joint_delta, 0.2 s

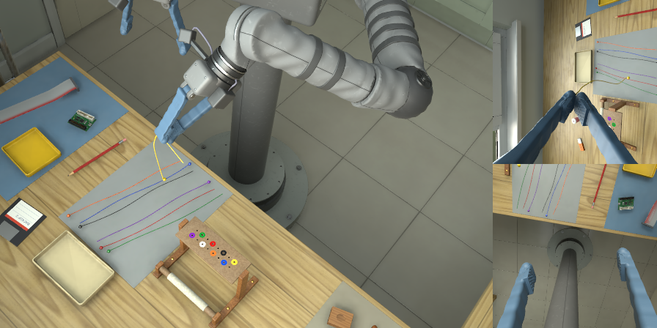R joints 109 37 -83 117 -110 123 -141, 400 -115 1137, 0 0 -100, 3 -100 0, 124. L joints 83 32 -61 102 -138 94 -82, 627 32 1154, 51 -43 -74, -66 35 -66, 0. Camera 1122 346 1937, -53 -16 -83, -39 92 7

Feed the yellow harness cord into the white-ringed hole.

R500500499499500500500500 L440540571470519397493504
